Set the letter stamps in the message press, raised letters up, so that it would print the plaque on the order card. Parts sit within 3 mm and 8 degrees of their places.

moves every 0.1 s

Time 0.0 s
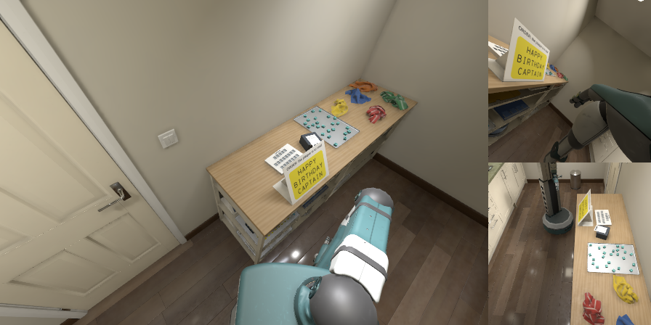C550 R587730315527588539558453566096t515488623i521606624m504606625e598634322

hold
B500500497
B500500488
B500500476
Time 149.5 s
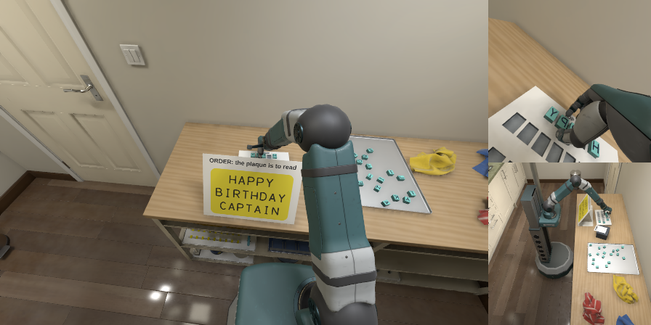C550 R518676411487599499502501600016t515525624i515569625m506543573e536561322

R500475500
R502465499t500498500i500502500
R509465495500502500500
R520473490499505501500
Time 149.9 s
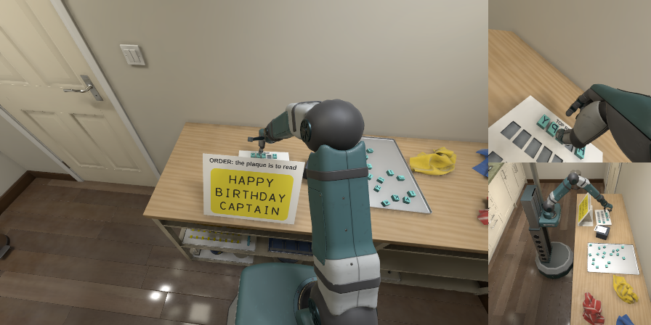C550 R519664411487599500503501600018t515523624i515571625m506543574e538554316

R538480482499509502500
R553483474499512502500
R564485469499515502500
R567488467499516502500
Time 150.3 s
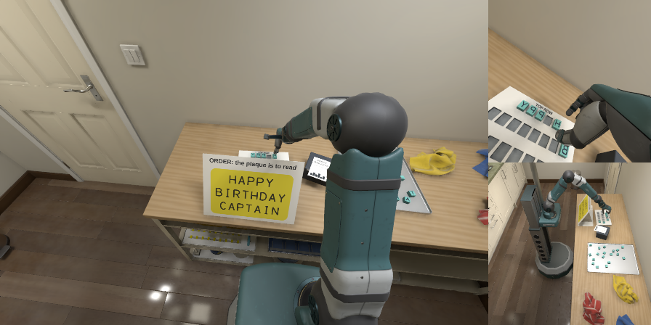C550 R538656401484599501520502598019t515523624i515571625m506543574e545545306

R569491466499517502500
R570492466499518502500
R572493466499519502500
R572496466499520502500
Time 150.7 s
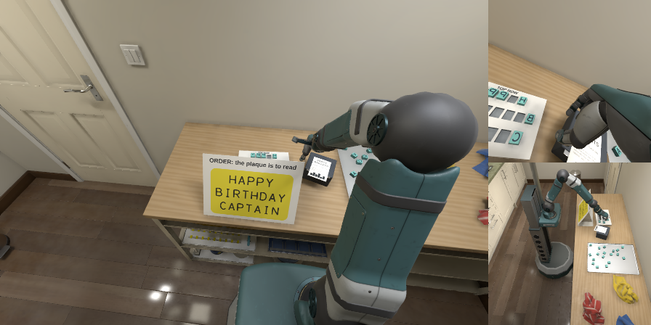C550 R565652388481598505544504590019t515523624i515571625m506543574e553539295

R572499465499520502500
R572501465499520502500
R572503465499520502500
R573506464500521502500
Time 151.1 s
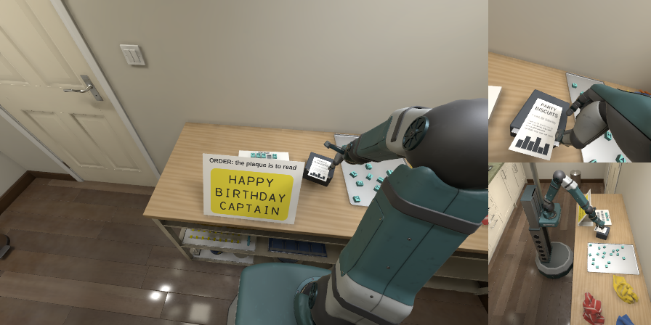C550 R593652374480597510567506574019t515523624i515571625m506543574e561537289

R573508463500521502500
R573510463500521502500
R573512463500520502500
R571514464501520501500
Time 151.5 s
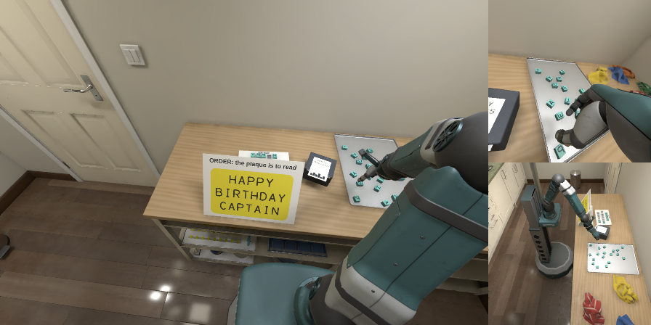C550 R621656361480597517586509551019t515523624i515571625m506543574e571539287

R567516465501518501500
R560517468501516501500
R543520477500511501500
R526523485500506500500
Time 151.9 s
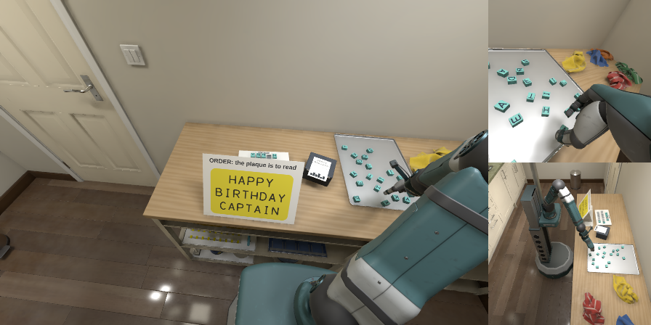C550 R643663350482596522594511531019t515523624i515571625m506543574e582544288

R513525492
R506525496
R502519498
R501512499
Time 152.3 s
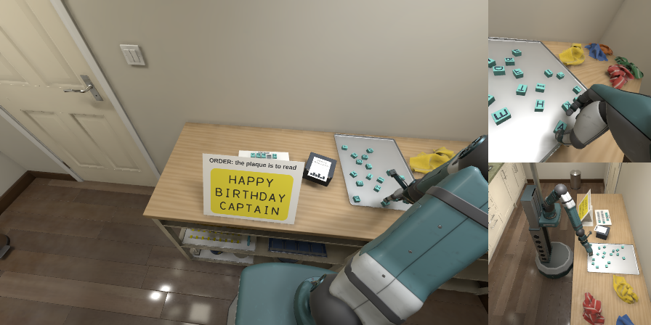C550 R647672348483596522595511529019t515523624i515571625m506543574e588549291

hold
hold
hold
hold
R499503499
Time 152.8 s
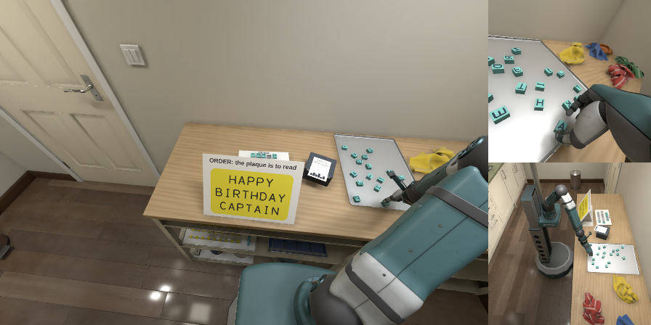C550 R647674348483596522595510529019t515523624i515571625m506543574e589550291

R499507499
R499511499
R500512500t500504500i499495500
R500510500
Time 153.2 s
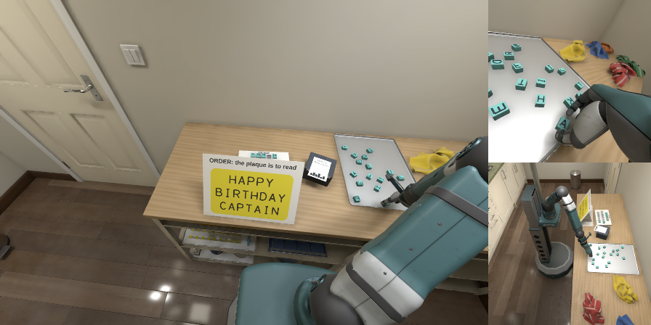C550 R646678347483596522595510529018t515523624i515570625m506543574e591552293

R500506500i500495500
R500503499t500503501i500494500
Rt500503501
Rt500504500
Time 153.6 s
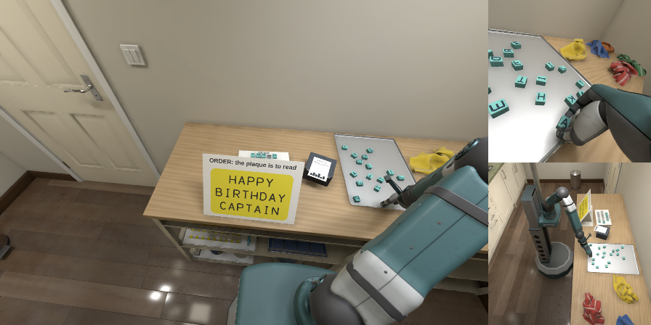C550 R647679347483596522595510529012t515527625i515564626m506543574e591553293

R500499500t500502499i500497499
R500495500t500506498i501493498m500500499
R500488500t501509498i502489497m500500497
R500473500t501511497
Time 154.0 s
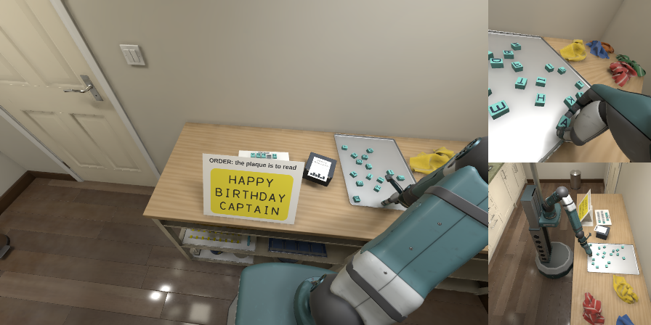C550 R646677347483596522595510529010t515528624i515563625m506543573e590552292

R498462501i502490497m500500497
R491462505500498500500t501511497i501490497m500500497
R480469512499494500500m500500497
R463476522497489501500m500500497
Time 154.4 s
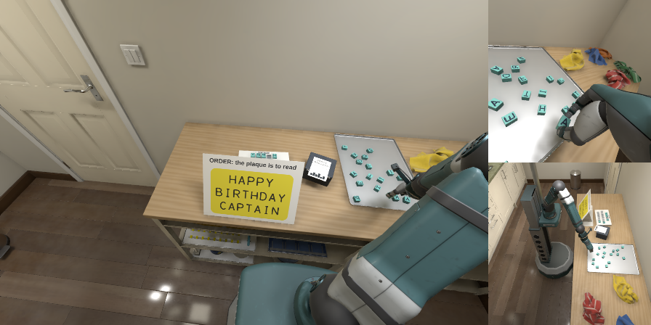C550 R643663349482596521594510532009t515529624i515562625m506544569e582544287

R447481531496484501500
R437483537496480500500m500500497
R433485540496479500500
R431488541496478500500
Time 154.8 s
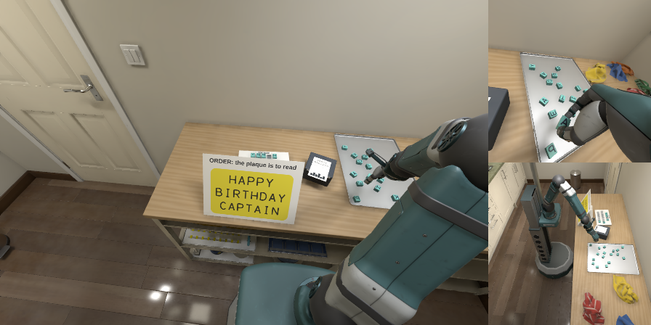C550 R619655362478597510583513555008t515529624i515562625m506544566e570539288

R430490541496478500500m500500497
R428493541496478500500
R428496542496478500500
R427499542496478500500m500501499
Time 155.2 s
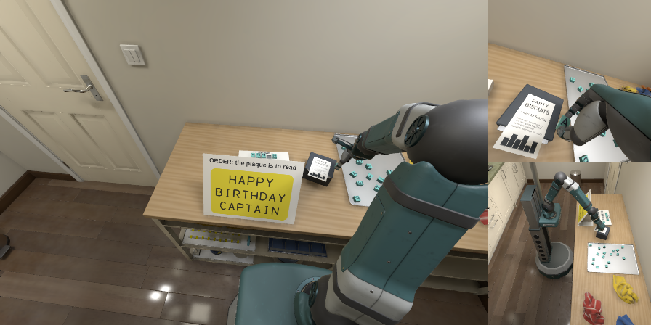C550 R592652377478597497562516577008t515529624i515562625m507544563e562539293

R427501542497479499500
R427504541497479499500
R427507540497479499500
R426510540497480499500
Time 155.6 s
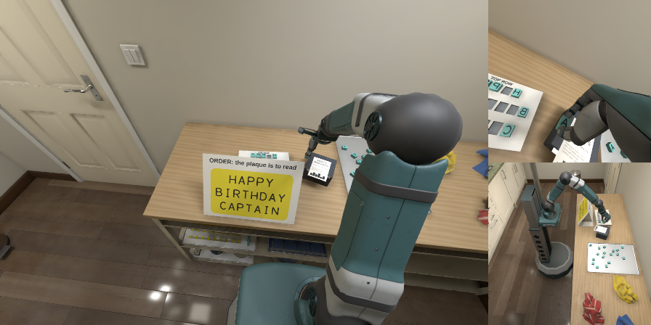C550 R564653393482597486536520591008t515530624i515562625m507545563e554544303

R427513539497481499500
R430515537497482499500
R437517533498484499500
R453519525499489499500
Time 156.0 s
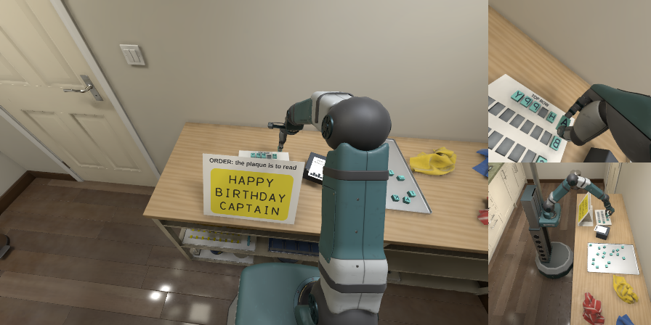C550 R538659407489597477513524596008t515530624i515562625m507545563e545554316

R470521515500493500500
R485524507
R494525502
R498519501
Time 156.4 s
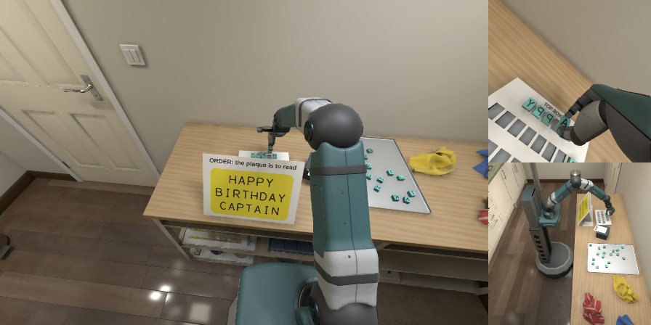C550 R530668412491597476507524597008t515530624i515561625m507545563e541561323

R499512500
R500505500
hold
hold
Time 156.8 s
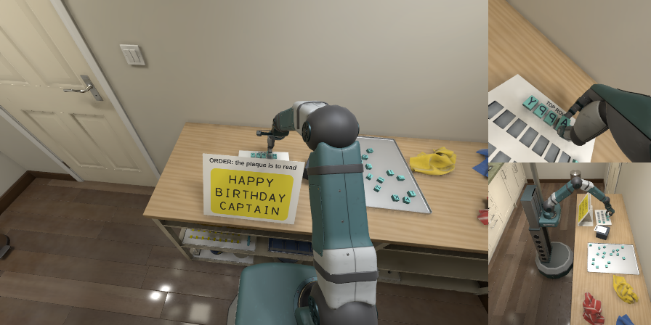C550 R530671412491597477507524597007t515530624i515561625m507545563e541562324

hold
R501502500507499500500
R502504499512499500500
R502506498510499500500
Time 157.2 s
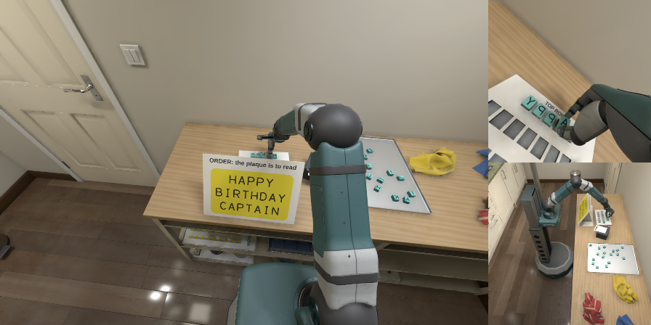C550 R530673412491599487506514599007t515530624i515561625m507545563e541561323

R501508499
R500509500
R500506500
R499502501
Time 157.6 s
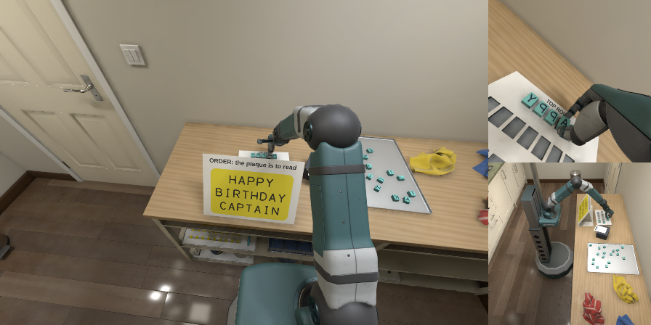C550 R530676412491599488506512599007t515530624i515561625m507545563e541562323

R499501502
R499501502501500500500
R500501500503500500500
R500501498506500501500
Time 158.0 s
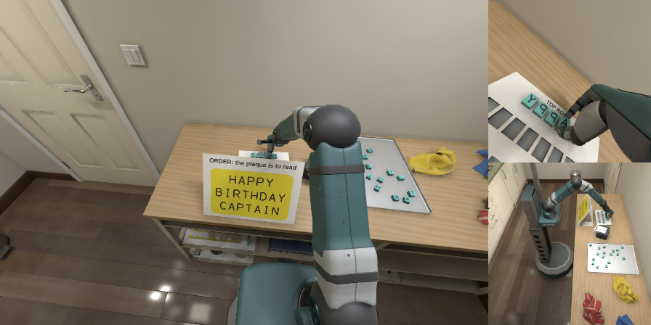C550 R530676412491599491506509599008t515530624i515561625m507545563e541562323

R500502498507500501500
R500502498507500501500
R500502498506500500500
R500502499504500500500
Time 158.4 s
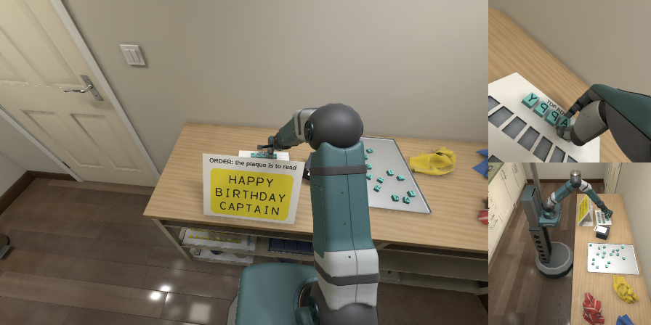C550 R530677412490600501506500600009t515529624i515561625m507545563e541560322

R500502499503500500500t501508498i501493498
Rt500503499i500498499
R500500500t500499500i500501500
Rt500497500i500502500
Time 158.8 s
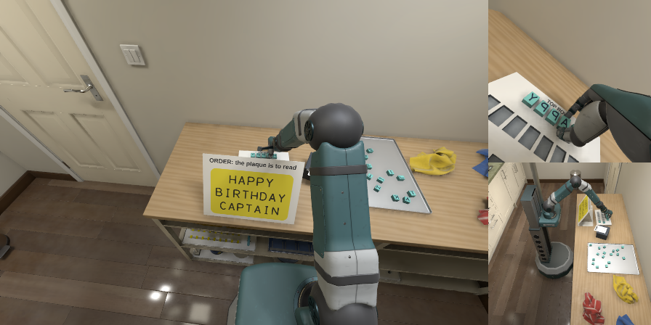C550 R530677411490599502506498600012t515526624i515563625m507545563e541560322

Rt500496500i500504500
hold
Ri500504500
Rt500501500i500503500m500499505
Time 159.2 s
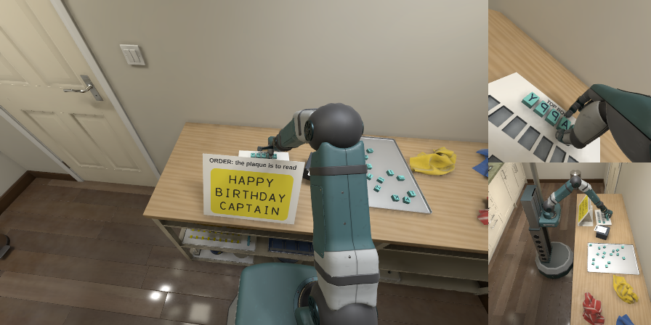C550 R530677411490599502506498600017t515523624i515567625m507545563e541560322

Rm500498507
Rm500498508
Ri500501500m500500506
hold
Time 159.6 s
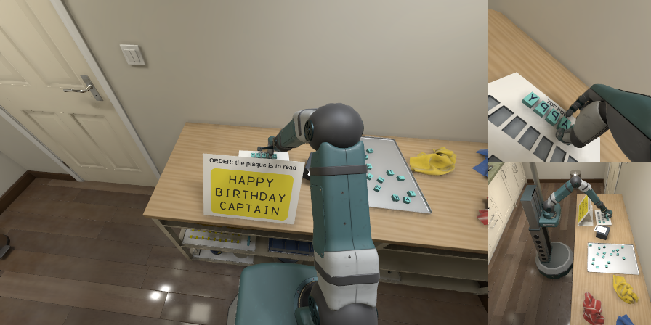C550 R530677411490599502506498600016t515525624i515569625m507543572e541560322

hold
R500495500m500501502
R500489500
R502483500
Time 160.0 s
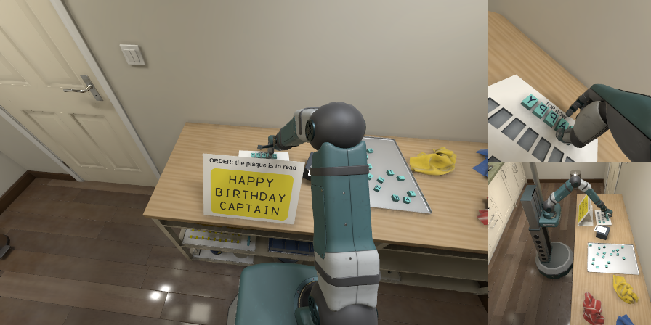C550 R530674411490599502506498600017t515525624i515570625m507544574e541559321

R507479501500501500500
R522482504499502499500
R539487507498503497500
R557491510496505496500
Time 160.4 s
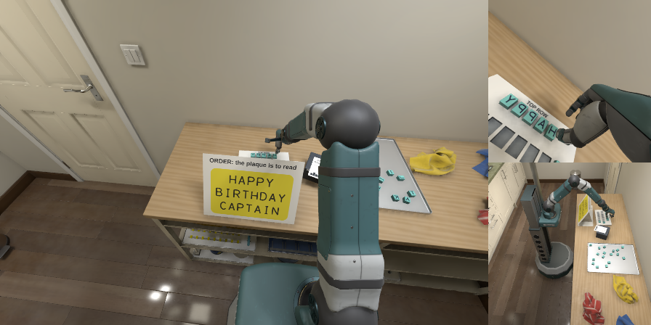C550 R541667413493600501509500600017t515525624i515570625m507544574e545556318

R570492512496505495500
R577493513495505495500
R578496513495505495500
R578498513495505495500
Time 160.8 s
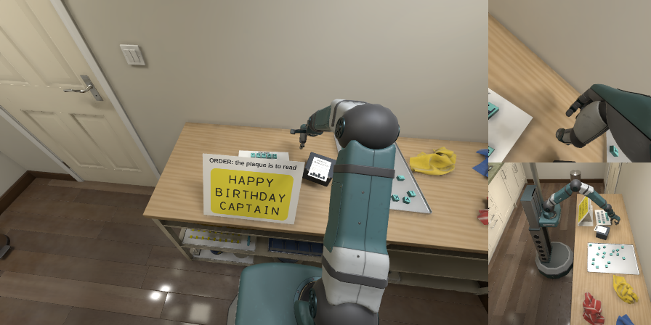C550 R572665419500600494517506598017t515525624i515570625m507544574e556560321

R579500513495504496500
R579502513495504496500
R579505513495503496500
R578508513496503496500
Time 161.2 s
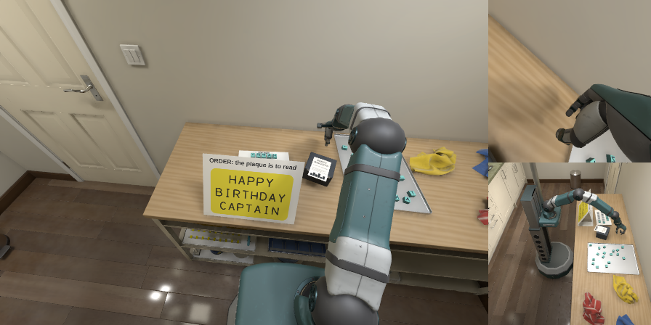C550 R604666424504599486522513597017t515525624i515570625m507544574e569572326

R576510512496502497500
R565511510496501497500
R550510508497501498500
R530510505
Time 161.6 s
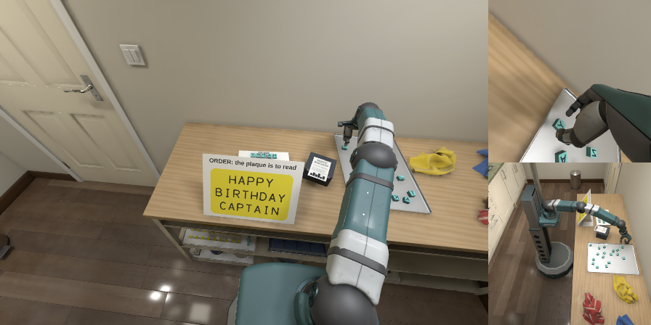C550 R628670428506598480525518595017t515525624i515570625m507544574e582595331

R514511502500500499500
R504509500
R501506500
hold
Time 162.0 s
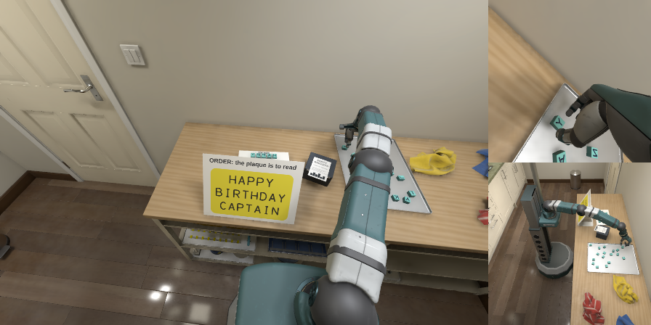C550 R630674428507598480525518595017t515525624i515570625m507544574e583601332

hold
R500500501
hold
hold
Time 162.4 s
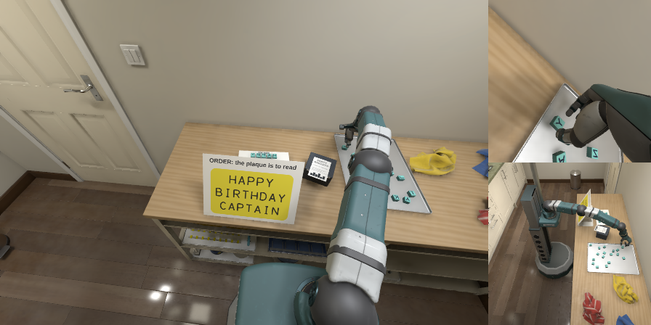C550 R630674428507598480525517595017t515525624i515570625m507544574e583602332

R500503499500501500500
R500507499500502501500
R501510500
R501512500t500504500i500496500
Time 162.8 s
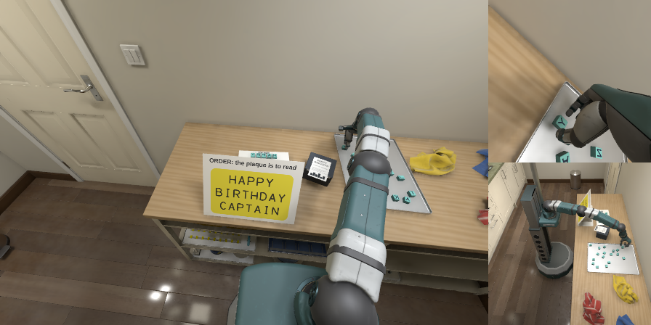C550 R630677428506598480526518595017t515525624i515569625m507544574e584604332

R500510500
R500507500t500504500i500496500
Rt500503500i500495500
Rt500503500
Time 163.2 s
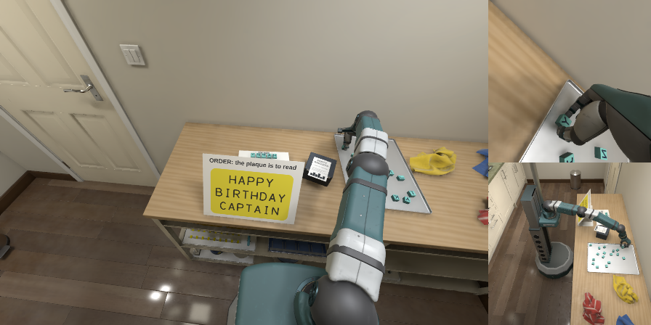C550 R630680428506598480526518595009t515529624i515564625m507544574e584606332

Rt500503500i500495500
R500499500t500499500i500499500
R499494500t500503499i500495499m500500499
R499487500t500507498i501492497m500500497
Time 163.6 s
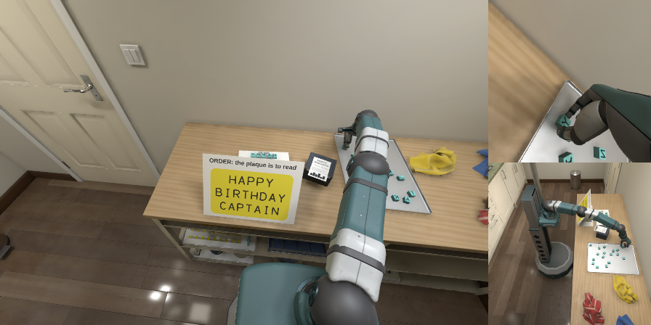C550 R630678428506598480526517595008t515530624i515562626m507544573e584605332

R500473500t501510497i502490497
R500462498500501501500m500500497
R499459490500507503500t501511497m500500497
R496464478500514507500t501510498i501491497m500500497
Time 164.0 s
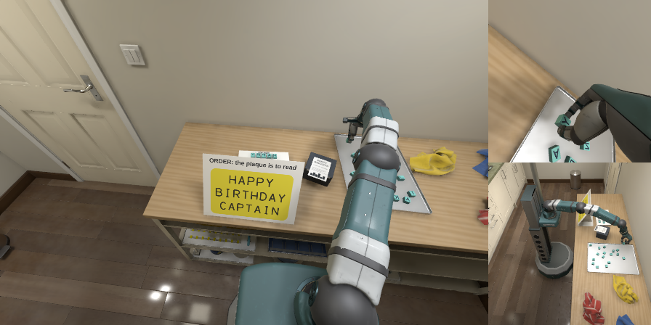C550 R629664426502598480532518593007t515531624i516561625m507544570e583595331

R492468459499527514500m500500497
R487470443497538519500m500500497
R482474433497545521500
R477481431496548520500m500500497
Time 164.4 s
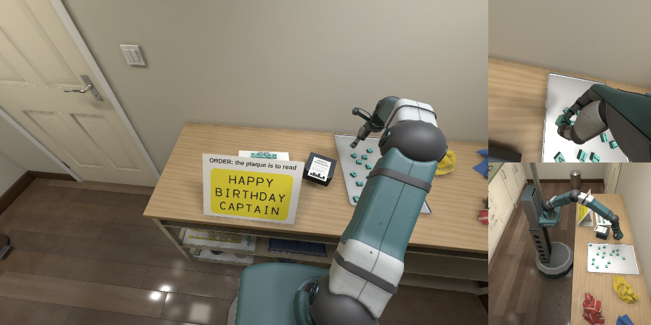C550 R622652403468594487570533564007t515531624i516562625m507544566e580567318

R473489432495549519500
R469496433493549517500m500500497
R465504434492548516500
R461511436491547514500
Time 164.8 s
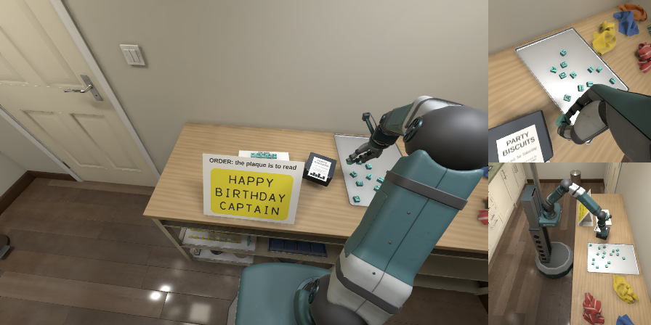C550 R607651376446583512584554505007t515531624i516562625m507544563e573548302

R457519439490546512500
R454525442489544509500
R454531449489538507500
R457534457489531505500
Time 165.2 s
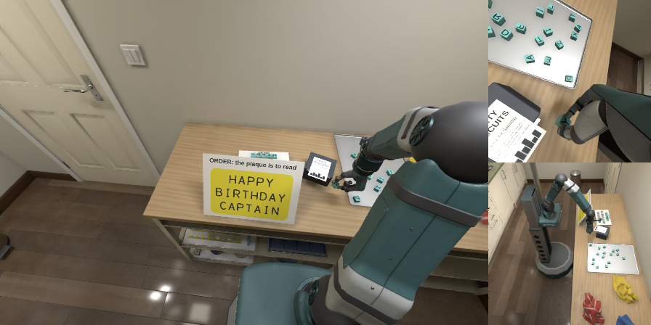C550 R589662354450580533564560452007t515531624i516562625m507544563e566540293

R470534472492521503500
R484533486495511501500
R494532495
R498530499499501500500
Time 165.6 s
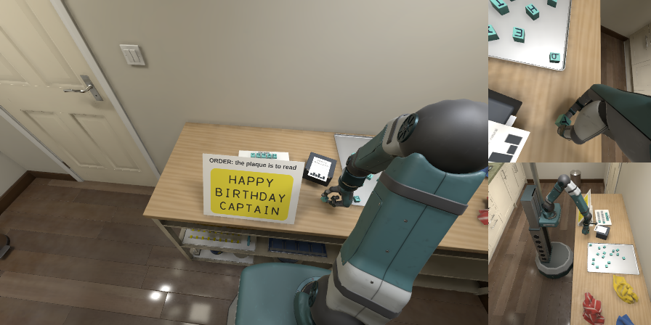C550 R583675348453581535555557439006t515531624i516562625m507544563e566543298

R500521500
R500512500t501507498i501493498m500501500
Rt500502499i500498499m500501500
Rt500499500i500501500m500499500
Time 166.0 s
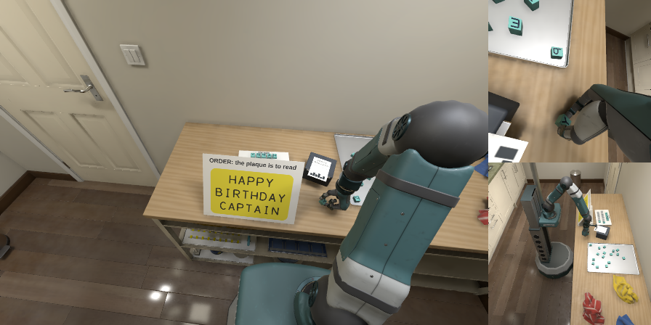C550 R583680349454581535555557439008t515531624i515562625m507545563e568546302

R500500500t500497500i500503500m500499500
Rt500496500i500504500
Ri500503500
hold
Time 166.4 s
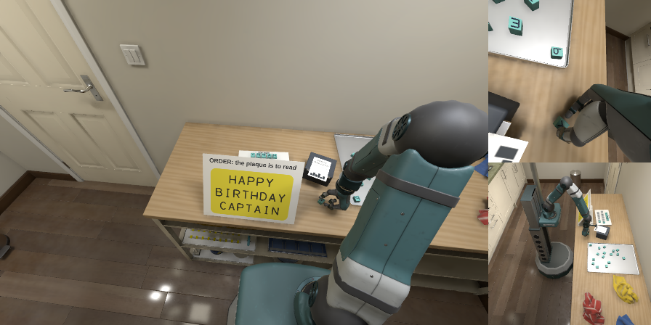C550 R583680349454581535555557439012t515527624i516564625m507544563e568546302

Ri500503500
hold
Ri500503501
Ri499503501
hold
Ri499504501
R500500500t500496500i499508501m500500502
R500496500i500510501m500500506
